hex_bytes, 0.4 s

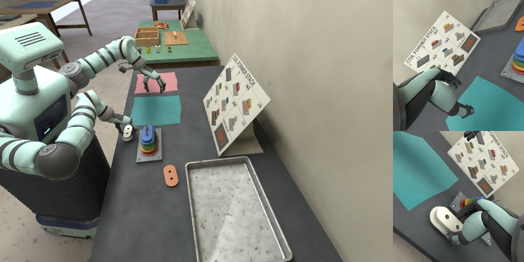R -301 569 612, 0 100 0, 99 0 11, 31, tips 12 16 105, 17 59 106, 3 62 106. L -192 452 774, 0 100 0, -99 0 11, 52, tips 12 -7 104, 18 -71 106, 3 -71 105. Base. Camera 1403, 0 67 74, 100 0 0

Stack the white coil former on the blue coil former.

7409174838048047E6CB58008008008008008008008008008008008008008008005B2800800800800800800800800800800800800
